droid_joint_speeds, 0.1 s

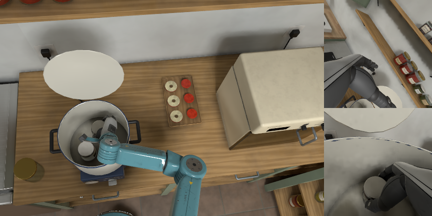R joints 58 29 -72 110 22 -85 119, 507 -60 162, 23 47 -85, 82 -57 -10, 58, tips 15 11 124, 20 83 125, 3 85 125. L joints 124 45 -45 116 -100 110 -19, 378 178 706, 69 -69 -20, -58 -70 42, 96, tips 15 12 123, 21 -106 124, 4 -106 125. Torso joints 447. Camera 141 -176 1240, 37 -12 -92, -14 -99 8

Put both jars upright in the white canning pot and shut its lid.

[-0.03, 0.00, -0.02, -0.04, -0.04, 0.05, 0.00, 0.56, 0.000, 0.000, 0.000, 0.000, 0.000, 0.000, 0.000, 0.000, 0.000, 0.00, 0.00, 0.00, 0.00, 0.00, 0.00, 0.00, 0.00, 0.000, 0.000, 0.000, 0.000, 0.000, 0.000, 0.000, 0.000, 0.000, 0.001]
